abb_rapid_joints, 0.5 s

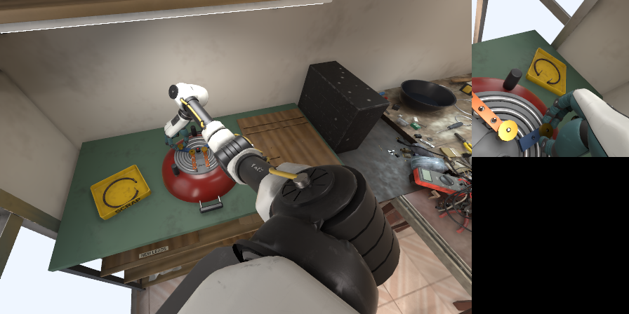R joints 43 24 57 53 -92 -72, 564 -344 132, 0 0 -100, 44 90 0, 18, tips 15 29 124, 24 62 125, 6 63 124, -10 40 63, -21 39 57. Torso joints 455. Base. Head -51 51. Camera 41 -64 732, 40 -49 -78, -78 -63 0
MoveAbsJ [43.3,23.5,57.3,52.8,-92.1,-72.4], vmax, fine, tool0;
g_MoveTo 18.3;
Set_thumb [14.7,29.1,124.1];
Set_index [23.5,62.2,125.0];
Set_middle [5.9,62.6,124.4];
Set_ring [-9.9,40.3,63.2];
Set_little [-21.2,39.1,57.1];
Set_torso [455.0];
Set_base [0.0,0.0,0.0];
Set_head [-51.0,50.9];

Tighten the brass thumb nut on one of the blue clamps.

MoveAbsJ [25.7,20.6,84.2,29.8,-75.0,-16.4], vmax, fine, tool0;
g_MoveTo 2.6;
Set_thumb [16.7,41.0,120.9];
Set_index [22.4,55.5,123.1];
Set_middle [6.3,57.3,122.6];
Set_ring [-9.8,40.4,58.5];
Set_little [-20.9,40.1,52.9];
Set_base [-0.1,0.0,0.0];
